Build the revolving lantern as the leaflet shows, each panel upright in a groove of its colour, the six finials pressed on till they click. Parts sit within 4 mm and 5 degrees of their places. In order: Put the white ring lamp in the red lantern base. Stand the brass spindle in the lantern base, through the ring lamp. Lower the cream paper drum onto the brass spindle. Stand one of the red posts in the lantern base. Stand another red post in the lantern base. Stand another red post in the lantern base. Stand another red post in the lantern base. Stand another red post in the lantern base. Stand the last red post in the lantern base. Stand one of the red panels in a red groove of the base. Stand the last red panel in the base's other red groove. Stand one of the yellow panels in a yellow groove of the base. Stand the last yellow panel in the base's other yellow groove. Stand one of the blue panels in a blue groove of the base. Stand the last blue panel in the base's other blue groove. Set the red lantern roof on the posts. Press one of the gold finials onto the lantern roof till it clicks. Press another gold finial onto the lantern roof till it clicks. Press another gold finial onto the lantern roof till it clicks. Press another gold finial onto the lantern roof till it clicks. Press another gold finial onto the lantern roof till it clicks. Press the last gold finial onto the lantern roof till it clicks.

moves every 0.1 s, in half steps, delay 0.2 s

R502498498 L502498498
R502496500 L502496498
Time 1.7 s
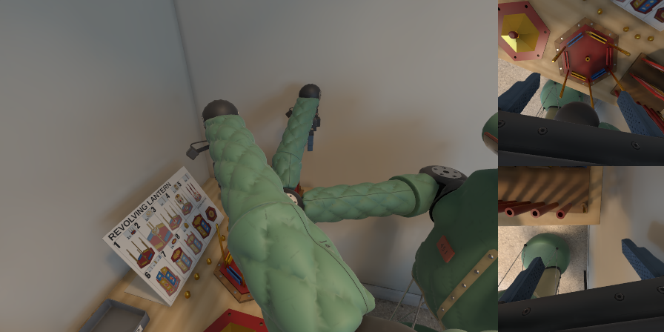C529 R559610483500600500511500599110e519609379 L481594379500600500511500599110e522558260

R502490500e500506496 L502490500e494504508
R502484500e500498496 L502482500e494496508
R504476498e500490496 L504476500e494488508
R504470498e500484496 L504470498e492482508
R502462500e500478496 L502464498e492476508
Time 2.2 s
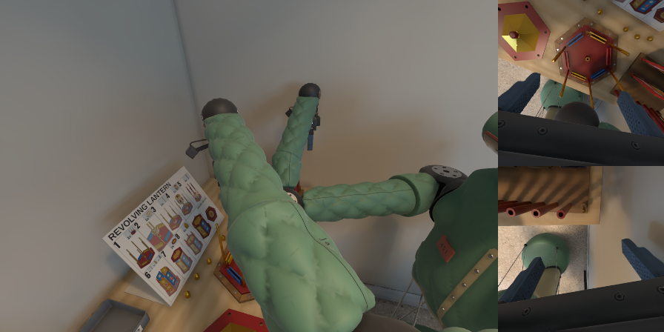C529 R559608483500600500511500599110e519606379 L481592379500600500511500599110e522555261

R502456500e500472496 L502456498e492470508
R502452500e500468496 L502452500e494466508
R504446500e500464498 L502446500e494464510
R502444500e500462498 L502442500e494464510
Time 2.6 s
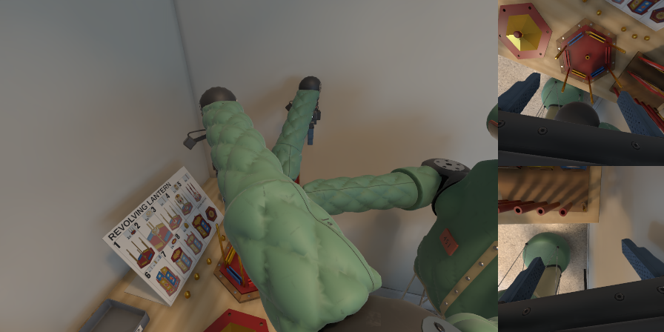C529 R559601483500600500511500599110e519601379 L481586379500600500511500599110e522550260

R502446498e500464496 L502446500e494464510
R502452498e500468496 L502452500e494466508
R504456500e498472496 L504456498e494468508
R502458500e498474496 L504458498e492470508
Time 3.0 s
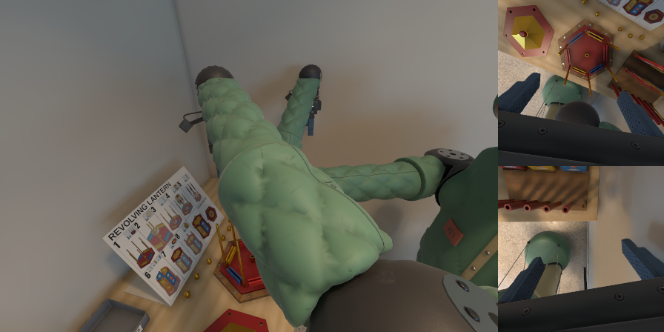C529 R559589483500600500511500599110e520588380 L481574379500600500511500599110e522538261

R502452500e500468496 L502454498e492468508
R502452498e500468494 L502454500e492466508
R504454498e500470496 L504454500e494466508
R504456498e500472496 L504456500e492468510
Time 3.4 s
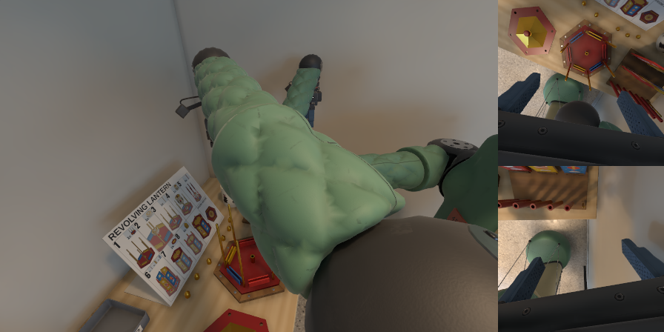C529 R559582483500600500511500599110e520582380 L481566379500600500511500599110e522531261

R504454500e500468496 L502452498e492468510
R502454500e500470496 L502454498e492468508
R502452500e500468496 L502450498e494464510
R502452500e500468496 L502452500e494466510
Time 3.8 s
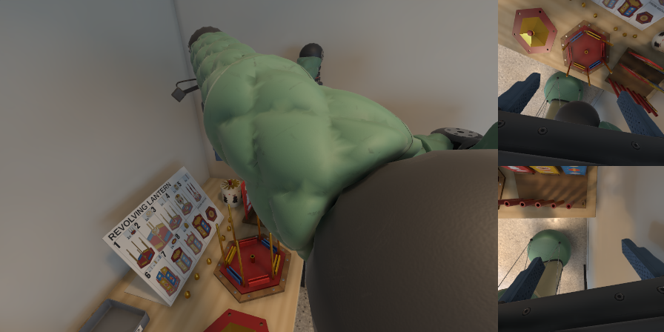C529 R559573483500600500511500599110e520573380 L481557379500600500511500599110e522522261

R504458500e500472496 L504458500e492470510
R504456498e498472496 L504458500e492470510
R502454498e498470496 L502454498e492466510
R502454498e500468494 L502452498e492466508
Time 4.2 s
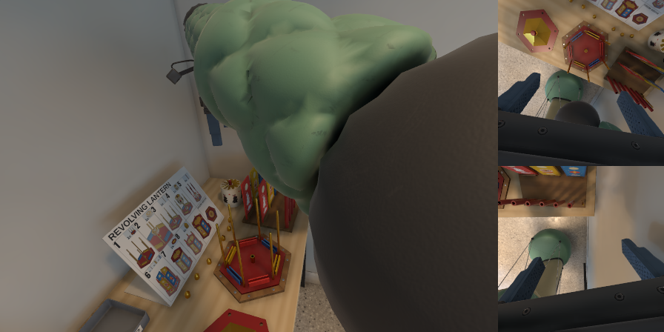C529 R559564483500600500511500599110e520564380 L481548379500600500511500599110e522513261

R502452500e500466496 L502450498e492466510
R504452500e500470496 L504454500e492468510
R504450500e500468498 L504452500e494466510
R504456500e498472496 L504456500e492468510
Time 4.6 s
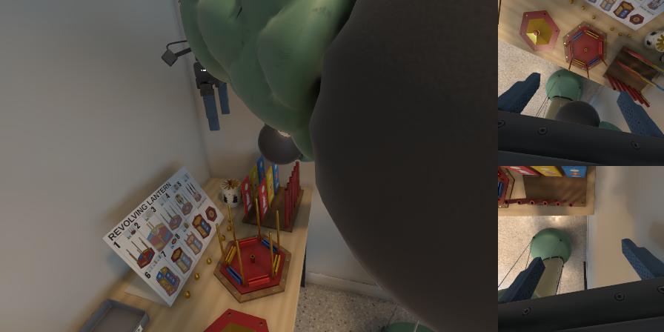C529 R559554483500600500511500599110e520552380 L481538378500600500511500599110e522502261

R502454500e500470494 L502454498e492466510
R502452498e500468494 L502452498e492466510
R502452498e500468494 L502452498e492466510
R504452498e498470496 L504452500e492466510
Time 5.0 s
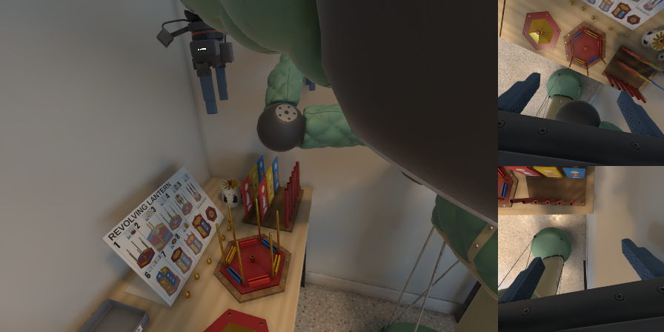C529 R559545483500600500511500599110e520543380 L481529379500600500511500599110e522493260

R504450500e498468496 L504450500e492464510
R504450500e500466496 L504448500e494462510
R504454500e500470494 L504454498e492468510
R504454498e500470494 L502454498e492468510
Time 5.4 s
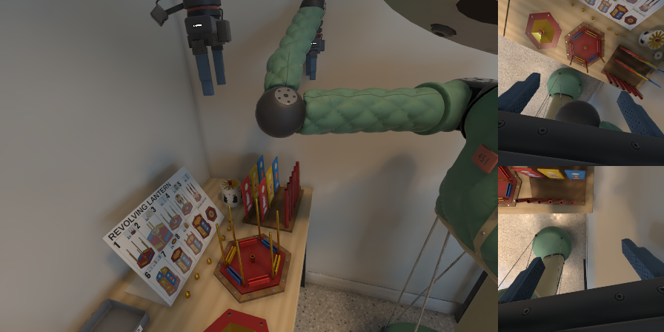C529 R559535483500600500511500599110e519534380 L481519379500600500511500599110e522483261

R502450498e500468496 L502452498e492466510
R502454498e500470496 L504454500e491466512
R504454500e500470496 L504454500e491468512
R504454500e500470496 L504454500e491468512
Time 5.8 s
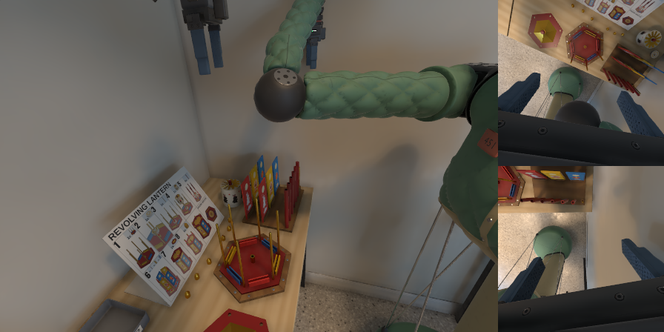C529 R559527483500600500511500599110e520527380 L481512379500600500511500599110e522476260

R504454500e500470496 L502454498e492468510
R502454500e500470494 L502452498e492466510
R504458498e498474494 L504458498e492468510
R504464498e498478494 L504464500e490472509
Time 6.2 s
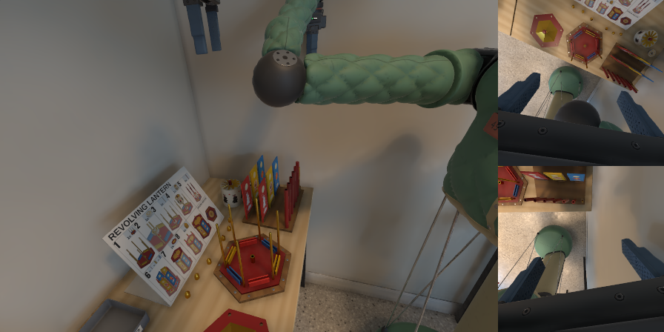C529 R559517483500600500511500599110e520516380 L481502379500600500511500599110e522465260

R504470498e498484494 L502470500e490480509
R502478500e500492494 L502478498e492488510
R502486500 L504486498e492500510
R502490500
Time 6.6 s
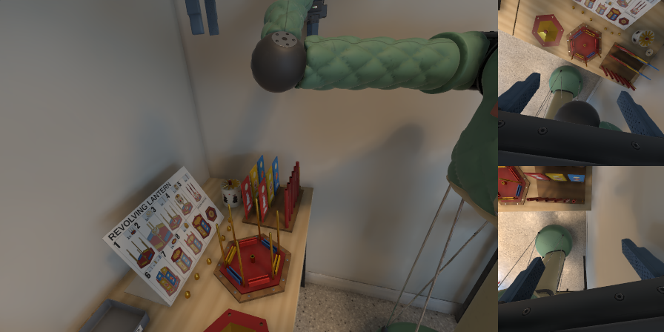C529 R559511483500600500511500599110e519510379 L481495379500600500511500599110e522458260

hold
hold
hold
hold
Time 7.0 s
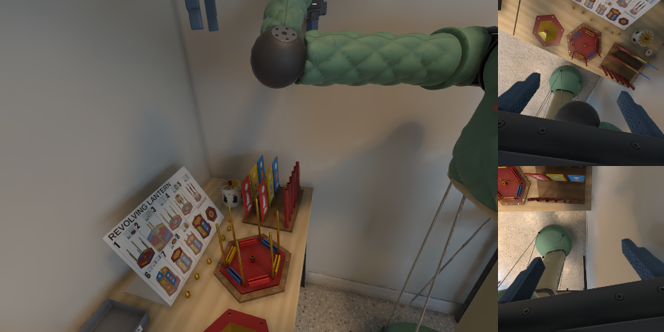C529 R559510483500600500511500599110e519509379 L481494379500600500511500599110e522458260

B501503499
B502509496
B504517493
B506524491
B508531488
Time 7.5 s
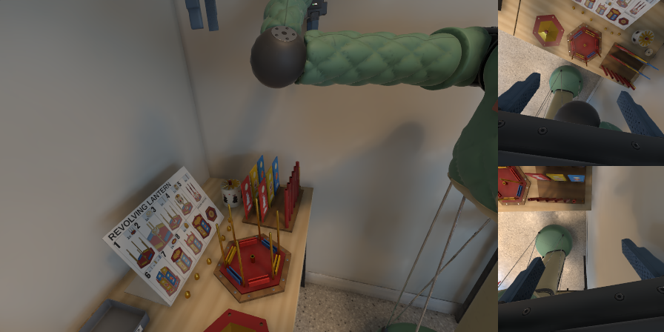C529 R559510483500600500512500599110e519509378 L481494379500600500512500599110e520458258

B509537486
B510543483
B511547482
B513551480
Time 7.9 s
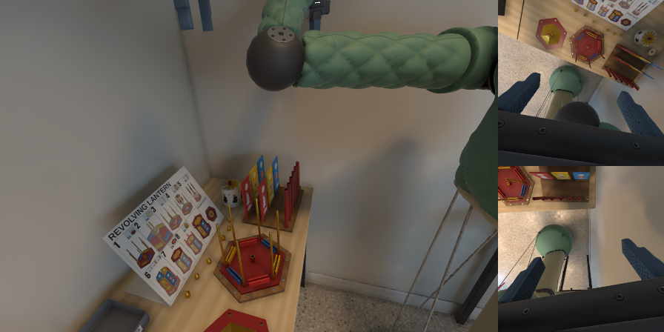C529 R559510472500600500516500599110e515509368 L477494371500600500516500599110e511458249

B514555479
B515559477
B515561476
B516563476
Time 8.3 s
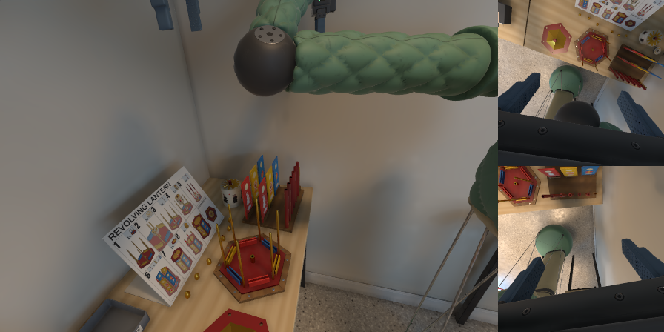C529 R559510458500600500521500598110e508509357 L471494362500600500521500598110e498458238

B516563476
B516563475
B515560476
B515559478
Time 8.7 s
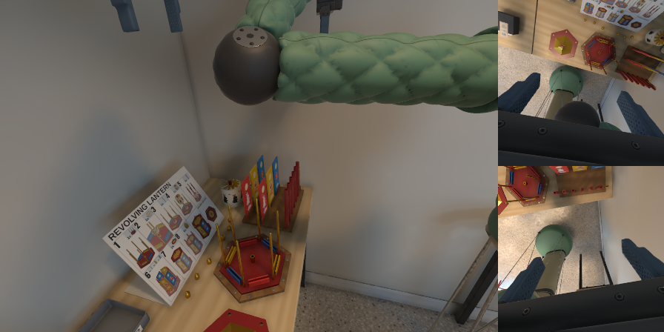C529 R558510440500600500528500596110e500509343 L463494350500600500528500596110e481458225

B515557478
B513553479
B512549481
B511543484
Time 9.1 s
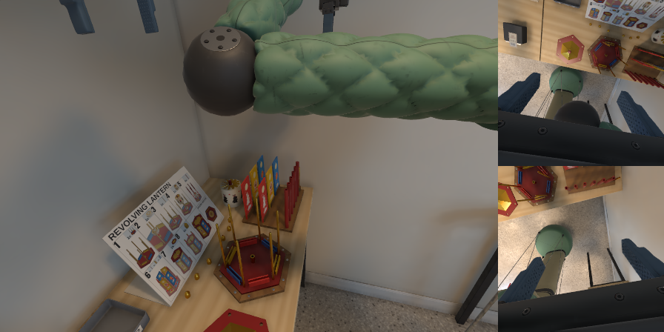C529 R555510424500600500534500594110e492509331 L455494340500600500534500594110e465458214

B510539485
B507531488
B506526490
B505518493
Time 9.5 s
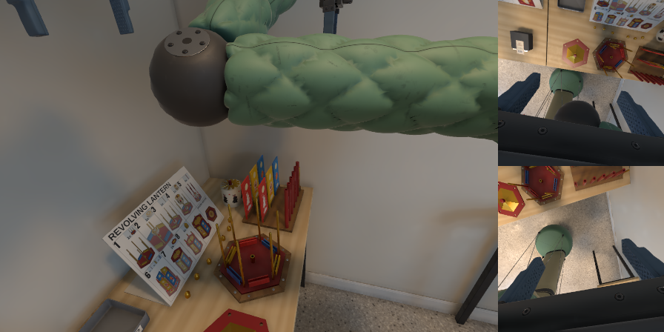C529 R552509411500600500539500592110e486509323 L448494333500600500539500592110e454458208

B503512495
hold
hold
hold
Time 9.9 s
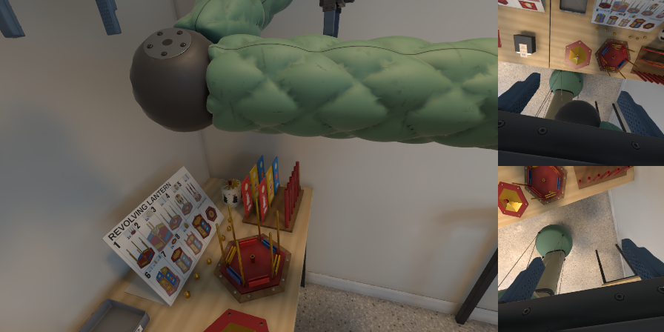C529 R552509407500600500540500591110e483509321 L446494330500600500540500592110e450457206

R504498500 L504498500
R502498498
R502498498500500498500
R506496500500500496500
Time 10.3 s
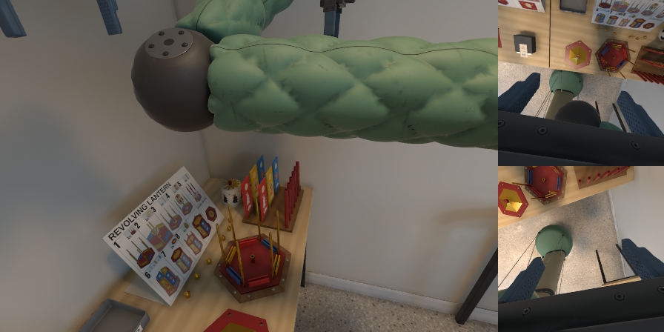C529 R552510408500600500540500591110e483509320 L447494331500600500540500591110e450458205

R510496502500500496500
R516496507502500494500
R520496509502498492500e499530512
R522496509500498490500e499536516
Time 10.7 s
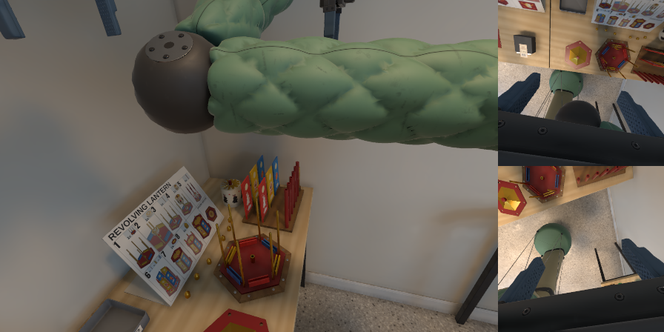C529 R552510408502600500540499591110e483509321 L446494331500600500540500592110e450458205

R521496511501498488500
R523496513503498486500
R527494513503498484500e501540518
R531492514501498484500e501544524
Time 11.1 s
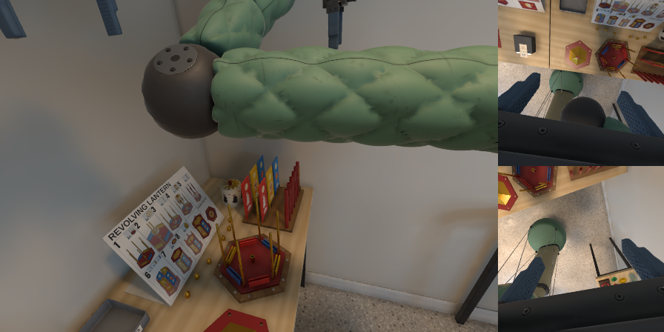C529 R557509411510599501539495592110e484514325 L446494331500600500540500591110e450458205

R533490516501498482500e503544526
R535488516501498480500e505542526
R537488516501498478500e505550526
R539482516501498476500e506552530
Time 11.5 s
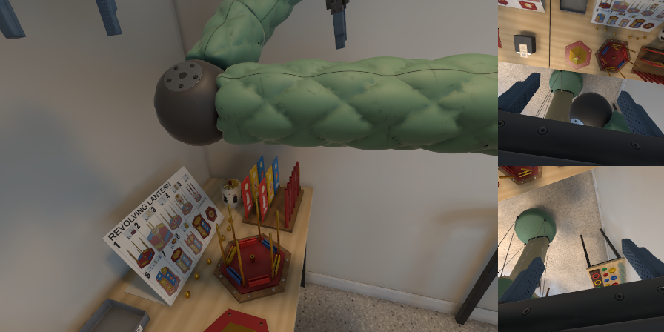C529 R562508414522597502537490592110e484520331 L446494331500600500540500592110e450458205

R541482516499498472500e508560532
R541478516497496472500e510558535
R541474516498496470500e512558535
R541472514498496468500e516560537
